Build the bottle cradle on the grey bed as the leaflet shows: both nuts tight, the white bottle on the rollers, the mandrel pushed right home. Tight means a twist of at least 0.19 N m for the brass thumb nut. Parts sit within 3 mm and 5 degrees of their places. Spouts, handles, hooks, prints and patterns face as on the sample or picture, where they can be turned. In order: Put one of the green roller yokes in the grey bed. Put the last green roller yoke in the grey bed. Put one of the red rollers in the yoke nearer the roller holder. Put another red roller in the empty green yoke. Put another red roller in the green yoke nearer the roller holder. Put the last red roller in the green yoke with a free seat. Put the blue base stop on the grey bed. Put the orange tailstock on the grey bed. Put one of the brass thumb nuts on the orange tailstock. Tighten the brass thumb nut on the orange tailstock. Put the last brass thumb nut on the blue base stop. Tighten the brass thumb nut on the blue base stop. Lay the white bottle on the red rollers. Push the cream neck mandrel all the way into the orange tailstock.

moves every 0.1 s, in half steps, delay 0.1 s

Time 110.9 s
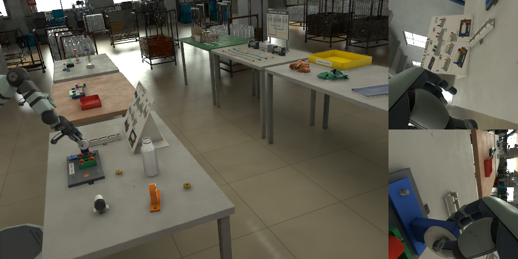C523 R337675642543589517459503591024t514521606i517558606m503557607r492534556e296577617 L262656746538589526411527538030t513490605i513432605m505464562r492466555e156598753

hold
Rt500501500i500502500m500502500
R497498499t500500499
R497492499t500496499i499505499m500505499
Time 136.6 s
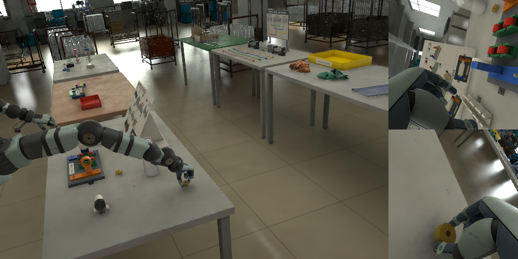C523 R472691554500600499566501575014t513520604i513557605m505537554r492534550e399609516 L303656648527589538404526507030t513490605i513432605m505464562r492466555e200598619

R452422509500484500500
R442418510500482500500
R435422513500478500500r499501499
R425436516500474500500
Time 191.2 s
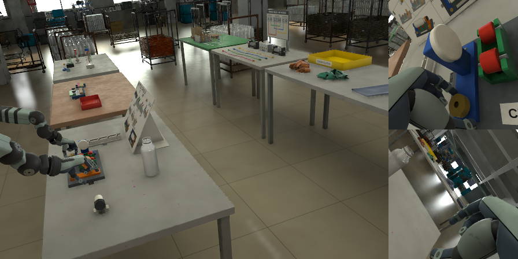C523 R397641498542589520571455554028t512511604i513567605m506536562r492534555e336558432 L322689639499600500448500415027t513489604i513435605m506464562r492466555e246615621

Lt500496500i500505500
Lt500496500i500505500
Lt500496500i500505500
Lt500496500i500505500
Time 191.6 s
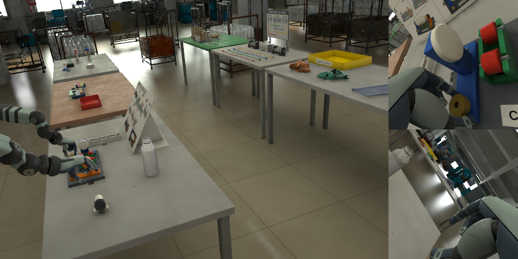C523 R397641498542589520571455554028t512511604i513567605m506536562r492534555e336558431 L322689639499600500449499414020t513484604i513441605m506464562r492466555e248613621

Lt500496500i500505500
Lt500496500i500500499
L497500497t500494499i501508498
L497500497500504500500t502479494i504523492m500500498r500500499
L497498499500524500500t504466486i507535483m500500497r500500497
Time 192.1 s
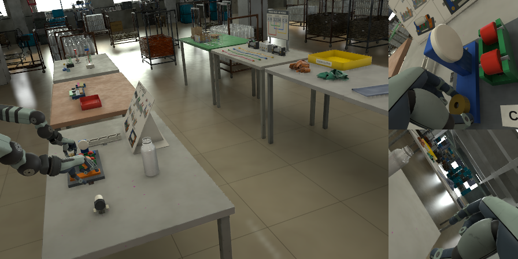C523 R397641498542589520571455554028t512511604i513567605m506536562r492534555e336558431 L322689639499600500449500414016t513481605i513442605m506464562r492466555e248613621

L497498499500546500500t504462482i507538478
L496498499500556500500t503462481i506537478m500500497
L496498499502558499500t501466484i507534482m500500497r500500498
L497498499502558499500t500463482i508537479r500500498
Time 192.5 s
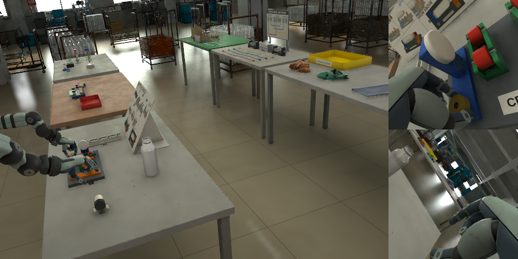C523 R397641498542589520571455554028t512511604i513567605m506536562r492534555e336558431 L322689639499600499426499432012t517478604i513445605m506464559r492466552e237630618

L497498499501558502500t498464482i508537478m500500497r500500498
L497498499501558502500i508538478r500500498
L497498499500558500500t495465482m500500497r500500498
L497498499500560500500
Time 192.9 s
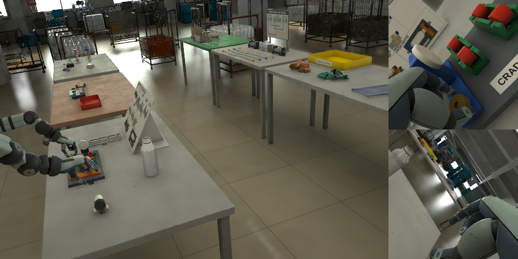C523 R397641498542589520571455554028t512511604i513567605m506536562r492534555e336558431 L322689639499600500405499470010t521477604i512445605m506464555r492466550e234635616

L497498499502556499500
L497498499502534499500t492466483m500499499r500499499
L497498499501514502500
Lt489466483r500499499
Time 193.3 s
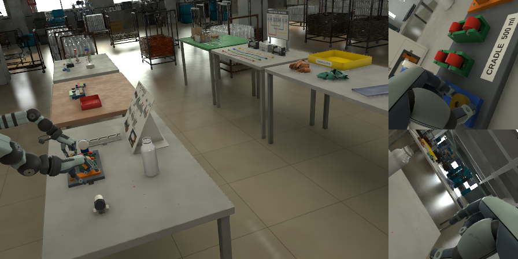C523 R397641498542589520571455554028t512511604i513567605m506536562r492534555e336558431 L322689639501600500400501505010t523476603i512444605m506464553r492466548e236630617

Li508539477r500499499
L497498505501504502500
L499498509500524500500t492468483m500499500
L499498509502546499500
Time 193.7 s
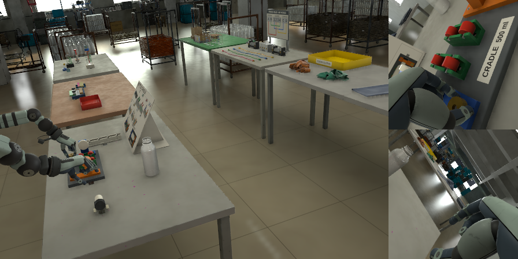C523 R397641497542589520571454554028t512511604i513567605m506536562r492534555e336558431 L322689637500600499400500509008t519475603i513446605m506463553r492464547e237629618

L499498511503556501500
L501498516504554501500t499471484i506532480
L505496522504534499500
Lt499477487i505527482
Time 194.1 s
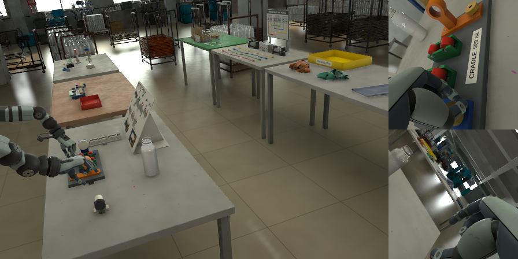C523 R397641496542589520571454554028t512511604i513567605m506536562r492534555e336558431 L321690635499600499411500545000t519463599i515457602m506462553r492464547e246617621

Lt498482490i506528482
Lt497482490
L497502503500500500500i506528481
Lt496488492
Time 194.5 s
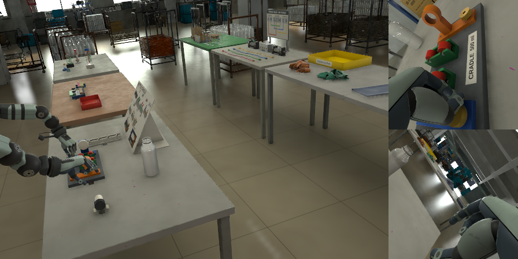C523 R397641497542589520571454554028t512511604i513567605m506536562r492534555e336558432 L322689635499600498414500551000t522454596i515457603m506462553r492464547e248614621

Lt496486491i507528480
hold
Lt495487492i506527481
hold
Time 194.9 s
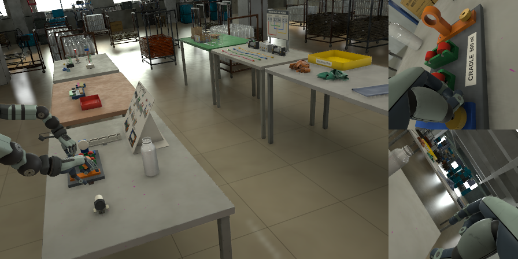C523 R398642497541589520571455554028t512511604i513567605m506536562r492534555e336558432 L322690635500600498414501551000t523452595i515461602m506462553r492464547e247615621

Lt494489493
L496500501500500500500t495490494i506525480
Li506524480
Lt495490494i505523480
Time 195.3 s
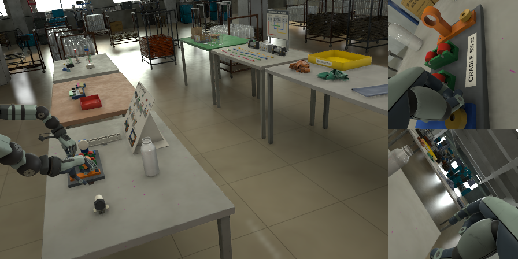C523 R397641497541589520571455554028t512511604i513567605m506536562r492534555e336558431 L322690634500600498414502551000t523451596i515463601m506462553r492464547e247615621

Li504520482
Lt495491494
Lt496491494i503519484
L497498499500500500500
Li502518484
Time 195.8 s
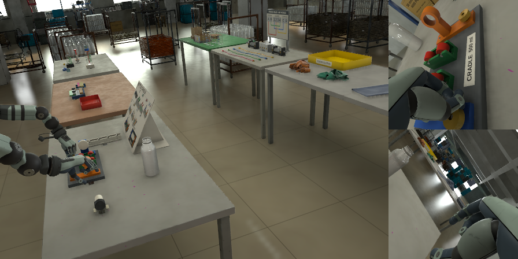C523 R397641498542589520571455554028t512511604i513567605m506536562r492534555e336558432 L322690634500600497414502551000t524452595i516465599m506462553r492464547e247615621

Li502517485
Lt496492495i501516485
Li501515486
Lt497493496i500514487
Lt496501501i497504495m500501502r500500502
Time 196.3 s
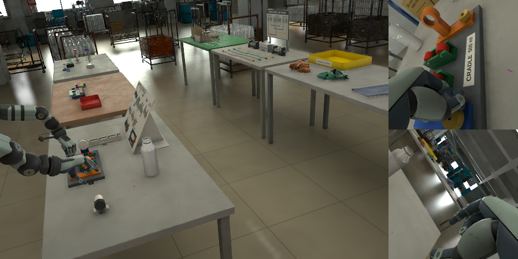C523 R397641498542589520571455554028t512511604i513567605m506536562r492534555e336558432 L322690634500600497414502551000t525452595i517466596m506462553r492464547e247615621

Lt493522509i493482505m500502506r500502505
Lt494535511i493467508m499500506r500502506
Lt493535509i491464507m499500505r500501505
Lt494530505i493477503r500500504
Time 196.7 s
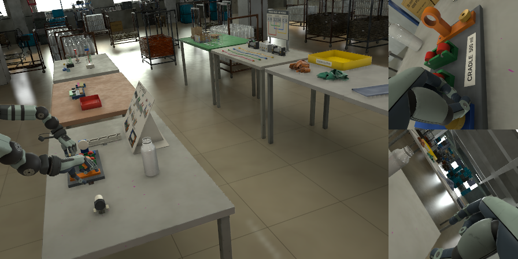C523 R397641498542589520571455554028t512511604i513567605m506536562r492534555e336558431 L322690634501600497414502551002t524468602i513445603m505463558r492466552e247615621

Lt493525501i497492500m500500502
Lt494511499i499499500m500500503
Lt496500499i500501500
hold
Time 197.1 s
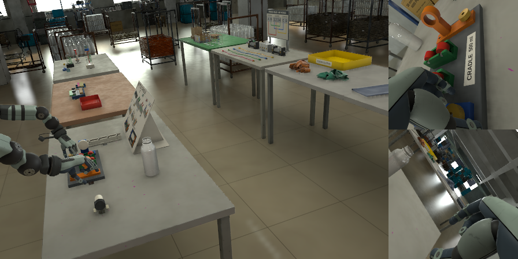C523 R397641498542589520571455554028t512511604i513567605m506536562r492534555e336558432 L322690635500600497414502551036t516495605i511430604m505463562r492466555e247615621

Lt498496500
Li501501500
Lt499498500
Lt499499500i501501501
hold
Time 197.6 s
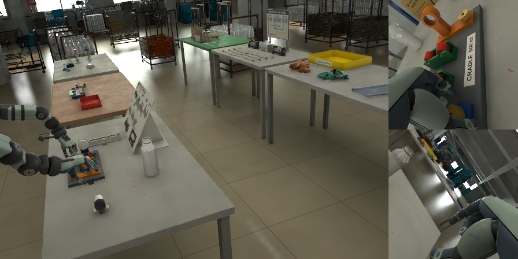C523 R397641498542589520571455554028t512511604i513567605m506536562r492534555e336558431 L322690635500600497414502551031t514490605i512431605m505463563r492466555e247615621

Lt499499500i501501501
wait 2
L500488513503498501500
L500480527507496502500t499499500
L500478519
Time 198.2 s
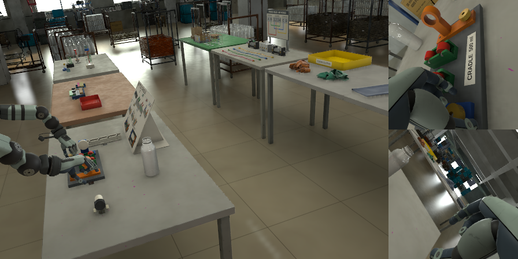C523 R397641498542589520571455554028t512511604i513567605m506536562r492534555e336558431 L322689636500600498414501551030t513490605i513432606m505463563r492466555e248614621

L499480504
L497486497
hold
hold
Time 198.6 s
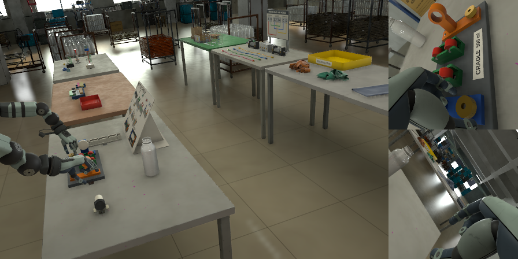C523 R397641498542589520571455554028t512511604i513567605m506536562r492534555e336558431 L322686639499600500413499550029t513489605i513432606m505463563r492466555e248613621

hold
hold
L499498498500486500500t500499500i500501500
L499498498500472500500t500495499i500505499m500500499
L497496499499468498500t500499500i500501500m500501500
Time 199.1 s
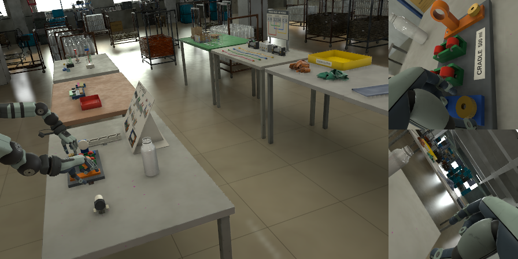C523 R397641498542589520571455554028t512511604i513567605m506536562r492534555e336558431 L322686639499600500410499543029t513489605i513432606m505463563r492466555e247615621

L497496499500466500500
L497498499500466500500t500502500i500498500
L499498496500468500500
L499498498500468500500e480526490
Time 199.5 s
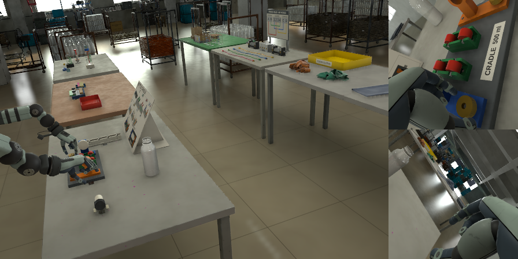C523 R397641498542589520571455554028t512511604i513567605m506536562r492534555e336558431 L322686639499600499402500519027t513488605i513433605m505464563r492466555e240625619

L497496499500470500500
L497496499500480500500
hold
hold
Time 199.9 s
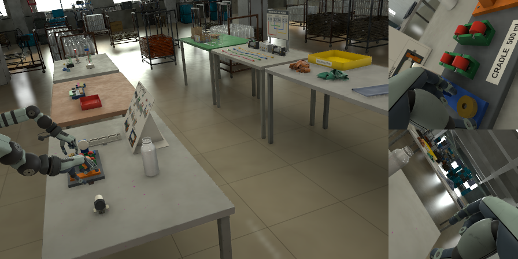C523 R397641498542589520571455554028t512511604i513567605m506536562r492534555e336558431 L322686639499600499400499501028t513489604i513433605m505464563r492466555e237630618

L499506496
L499514496
L497516497
L497512497
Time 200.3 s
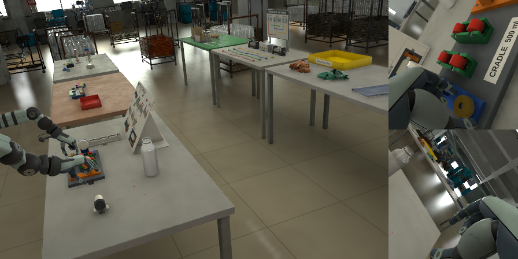C523 R397641498542589520571455554028t512511604i513567605m506536562r492534555e336558431 L322688639499600499400499501028t513489604i513433605m505464563r492466555e237630618

L497506497
L499502498
hold
hold
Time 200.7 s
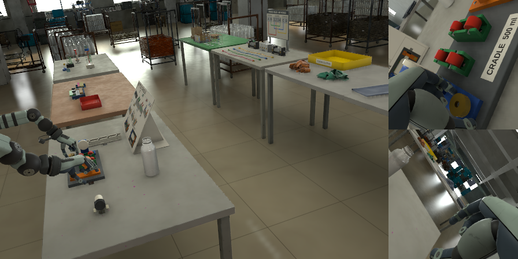C523 R397641498542589520571455554028t512511604i513567605m506536562r492534555e336558431 L322689639499600499400499501027t513489604i513434605m505464563r492466555e236630617

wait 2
L497498499t500496500i500503500
L497498499500498500500t500494500i500505500
hold
Lt500495500i500505500
Lt500496500i500505500
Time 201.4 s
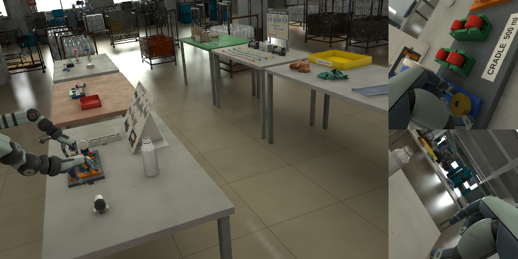C523 R397641498542589520571455554028t512511604i513567605m506536562r492534555e336558431 L322689639500600499400500500020t513484604i513437605m505464562r492466555e236630617

Lt500496500
Lt500496500i500505500m500499500
Lt500501500i500505500
Li500505500
L497498499503504501500t501491498i501508498
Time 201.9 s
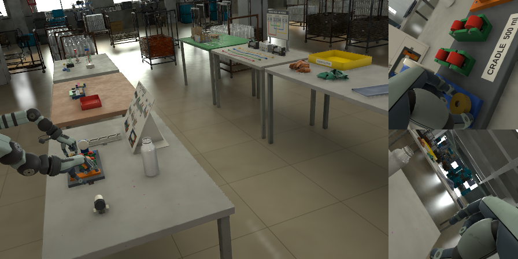C523 R397641498542589520571455554028t512511604i513567605m506536562r492534555e336558431 L322689639500600499400500500016t513481605i513441606m505463562r492466555e236630617

L497500497503524501500t502474492i503522492m500500498r500500498
L497500497500546500500t504462483i506534482m500500497
L499498496498556501500t505461481i508537480r500500498
L498498494500554500500t504462481i508537479m500500497r500500498
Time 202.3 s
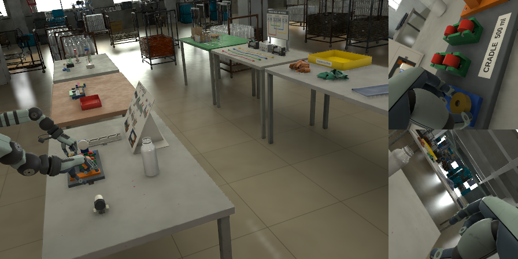C523 R397641498542589520571455554028t512511604i513567605m506536562r492534555e336558431 L322689639499600500402499518013t513478604i512443605m505463561r492466554e239626619

L498498494500534500500i508537479r500500498
L498498492m500500497r500500498
Lr500500498
hold
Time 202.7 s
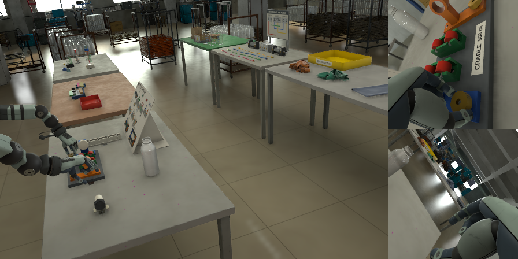C523 R397641498542589520571455554028t512511604i513567605m506536562r492534555e336558431 L322689640499600500409499542012t516478604i512443605m505463558r492466552e246616621

L498498492500504500500t501463481m500500498r500500498
L496498489500518500500
L496498487500530500500m500500498r500500498
L496498487499522503500
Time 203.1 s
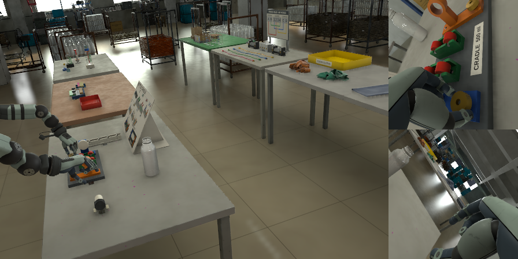C523 R397641498542589520571455554028t512511604i513567605m506536562r492534555e336558431 L322689639500600500412500547012t515478604i512443605m505463555r492466549e247615621

Lt501462481m500499498r500499498
hold
hold
L498498494499514498500
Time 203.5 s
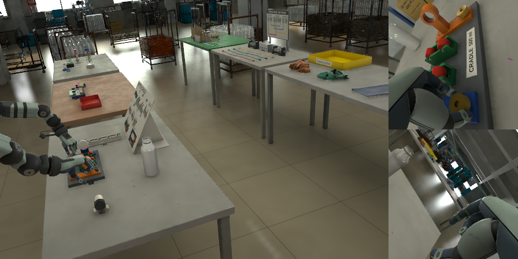C523 R397641498542589520571455554028t512511604i513567605m506536562r492534555e336558431 L322689639499600500416499555013t514478604i512443605m505462553r492465547e250612622

L498500494500528500500
L498500494500532500500
L498500494500532500500
L499500496500532500500
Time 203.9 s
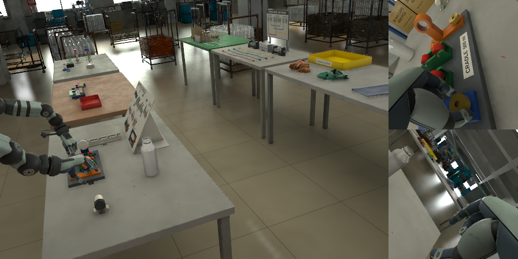C523 R397641498542589520571455554028t512511604i513567605m506536562r492534555e336558431 L322689639499600500426499567013t516478604i512444605m505462553r492465547e256608622

L499500496500530500500t498462480i508538478r500499500
L498500494500518500500
Lt496463480
hold
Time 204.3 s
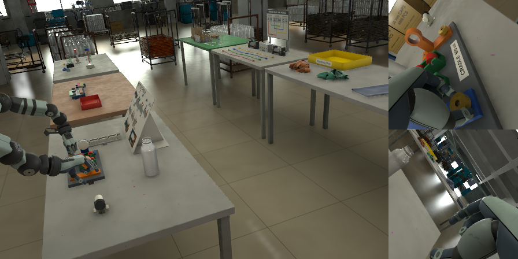C523 R397641498542589520571455554028t512511604i513567605m506536562r492534555e336558431 L322689639500600500440500580012t518477604i512444605m505462553r492464547e264605621

hold
L499498496500500500500t495463481i507538479
hold
hold
hold
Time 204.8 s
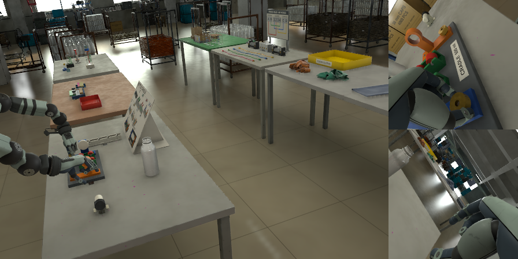C523 R397641498542589520571455554028t512511604i513567605m506536562r492534555e336558431 L322689639500600500439500579012t518477604i512443605m505462553r492464547e264605621

L499498498500500500500t494463481i507538478
hold
hold
hold
L499498496500498500500t495472488i505529487
